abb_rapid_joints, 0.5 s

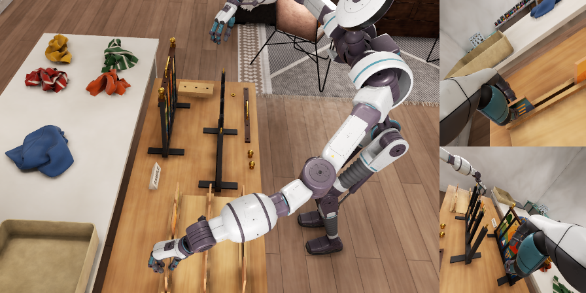R joints 96 87 -56 117 105 -57 -14, 619 -381 436, 12 11 -99, 73 67 17, 41, tips 21 27 153, 30 88 155, 6 88 154. L joints 90 46 -59 34 91 -46 -33, 924 641 93, 3 -1 -100, -99 15 -3, 14, tips 21 -40 153, 30 -75 155, 6 -76 154. Torso joints 440. Base. Camera 884 1495 1453, -11 -73 -67, -99 11 4
T_ROB_R: MoveAbsJ [95.8,86.6,-55.7,117.0,105.3,-56.6,-13.9], vmax, fine, tool0;
T_ROB_R: g_MoveTo 40.6;
T_ROB_R: Set_thumb [21.1,27.2,153.3];
T_ROB_R: Set_index [29.9,88.2,154.5];
T_ROB_R: Set_middle [5.5,88.3,154.1];
T_ROB_L: MoveAbsJ [89.8,45.8,-58.9,34.1,91.2,-46.0,-33.4], vmax, fine, tool0;
T_ROB_L: g_MoveTo 14.3;
T_ROB_L: Set_thumb [21.3,-40.5,153.2];
T_ROB_L: Set_index [30.0,-74.8,155.0];
T_ROB_L: Set_middle [5.8,-75.6,154.4];
Set_torso [440.1];
Set_base [0.0,0.0,0.0];

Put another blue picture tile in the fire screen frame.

T_ROB_R: g_MoveTo 40.8;
T_ROB_R: Set_thumb [20.9,27.4,153.3];
T_ROB_R: Set_index [30.2,87.8,154.6];
T_ROB_R: Set_middle [5.6,88.3,154.8];
T_ROB_L: MoveAbsJ [89.9,45.8,-58.9,34.0,91.2,-46.1,-33.5], vmax, fine, tool0;
T_ROB_L: g_MoveTo 0.0;
T_ROB_L: Set_thumb [21.5,-44.0,152.6];
T_ROB_L: Set_index [30.1,-69.0,155.3];
T_ROB_L: Set_middle [5.8,-64.6,154.7];
Set_base [0.1,-0.1,0.0];
